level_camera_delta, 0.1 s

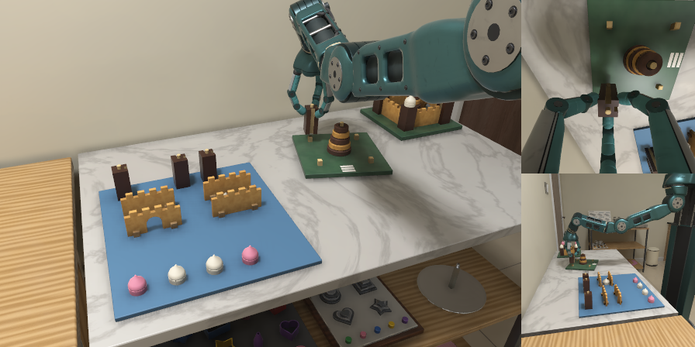R 124 411 981, 0 100 0, -41 0 -91, 29, tips 0 -24 152, 21 12 152, -18 11 152. Base. Camera 514, 0 52 85, 100 0 0

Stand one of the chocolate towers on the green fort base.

R501512499500500500485t500509497i491490495m504495498 B500500500
